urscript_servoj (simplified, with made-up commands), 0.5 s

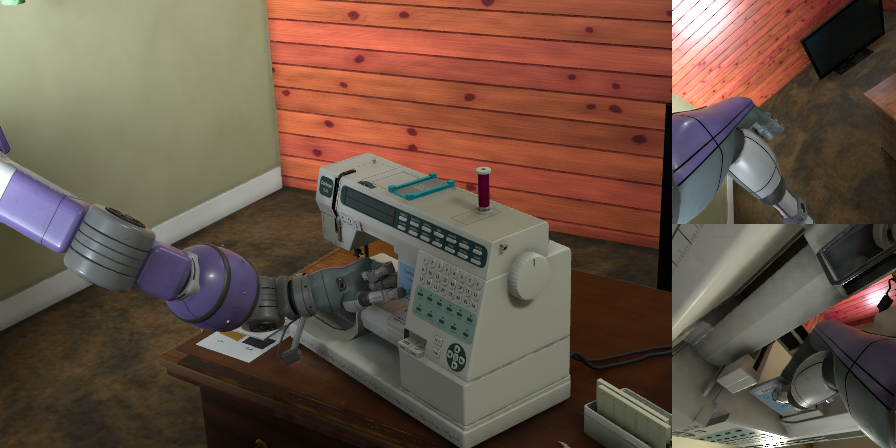R joints 41 73 -49 75 -40 -74 34, 417 -726 143, -14 -94 29, 99 -15 -1, 0, tips 15 41 124, 16 55 126, 7 45 63, -10 42 56. L joints 160 17 -75 90 96 -107 75, 420 -16 528, 0 0 -100, -100 0 0, 96, tips 15 12 123, 21 -106 124, 4 -106 125, -13 -107 122. Torso joints 418. Camera -718 -1567 851, 71 59 -39, 62 -78 -7
right: servoj([0.7205, 1.2738, -0.8496, 1.3147, -0.7052, -1.2910, 0.5860])
right: rq_move(255)
right: set_thumb([0.015, 0.041, 0.124])
right: set_index([0.016, 0.055, 0.126])
right: set_middle([0.007, 0.045, 0.063])
right: set_ring([-0.010, 0.042, 0.056])
left: servoj([2.7957, 0.2959, -1.3088, 1.5709, 1.6764, -1.8625, 1.3046])
left: rq_move(0)
left: set_thumb([0.015, 0.012, 0.123])
left: set_index([0.021, -0.106, 0.124])
left: set_middle([0.004, -0.106, 0.125])
left: set_ring([-0.013, -0.107, 0.122])
set_torso([0.418])

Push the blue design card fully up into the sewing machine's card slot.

right: servoj([0.7188, 1.2855, -0.8475, 1.3257, -0.7099, -1.2911, 0.5876])
right: set_thumb([0.016, 0.051, 0.120])
right: set_index([0.018, 0.046, 0.122])
right: set_middle([0.007, 0.045, 0.062])
left: servoj([2.7959, 0.2969, -1.3084, 1.5722, 1.6769, -1.8627, 1.3052])
